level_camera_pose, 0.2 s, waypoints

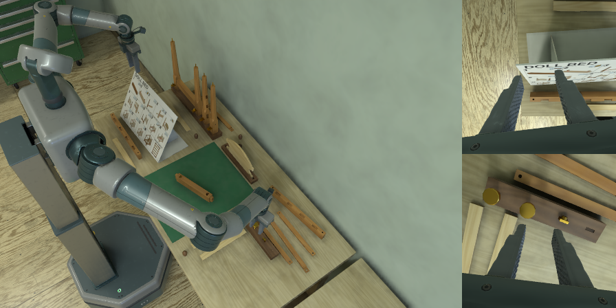R 140 1577 775, -1 100 0, 73 0 -68, 40. L -478 1367 1581, 1 100 0, 67 0 -74, 48. Base. Camera 2448, 1 80 60, 100 -2 0
R535894444499600500573500432040 L380842645501600500567500426048 B500500500

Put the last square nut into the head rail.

R543900439500600500560500420040
